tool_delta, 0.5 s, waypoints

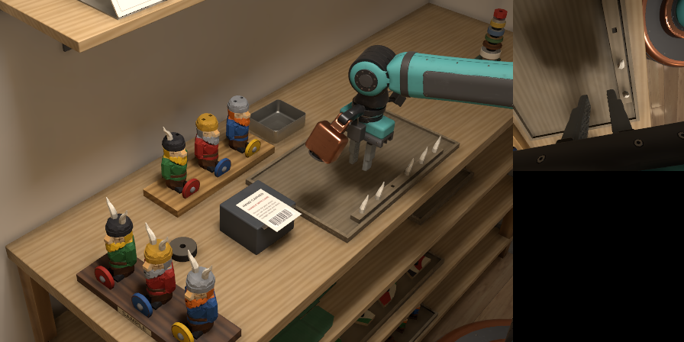R 256 933 1255, 0 100 0, 74 0 -67, 25. Base. Camera 1043, 2 61 79, 100 -3 0

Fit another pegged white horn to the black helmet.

R517547529499500500500 B500500500
